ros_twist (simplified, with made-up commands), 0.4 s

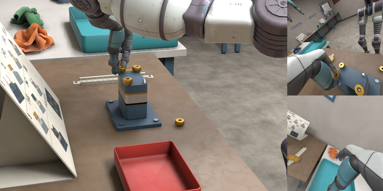R 546 -430 444, 0 0 -100, 100 0 0, 119, tips 21 -14 152, 30 130 154, 6 130 155. L 736 117 134, 0 1 -100, 50 86 1, 7, tips 19 -38 153, 24 -76 155, 9 -54 88. Camera 837 1342 585, -12 -91 -40, -99 13 1

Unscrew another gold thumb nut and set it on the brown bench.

right_twist: {linear: {x: 0.000, y: 0.000, z: 0.000}, angular: {x: 0.00, y: 0.00, z: 0.00}}
right_gripper: {position: 0.119}
right_thumb: {thumb_x: 0.000, thumb_y: 0.000, thumb_z: 0.000}
right_index: {index_x: 0.000, index_y: 0.000, index_z: 0.000}
right_middle: {middle_x: 0.000, middle_y: 0.000, middle_z: 0.000}
left_twist: {linear: {x: 0.001, y: 0.004, z: 0.000}, angular: {x: 0.00, y: -0.01, z: 1.64}}
left_gripper: {position: 0.000}
left_thumb: {thumb_x: 0.004, thumb_y: 0.001, thumb_z: 0.002}
left_index: {index_x: 0.000, index_y: 0.000, index_z: 0.000}
left_middle: {middle_x: 0.000, middle_y: 0.000, middle_z: -0.013}
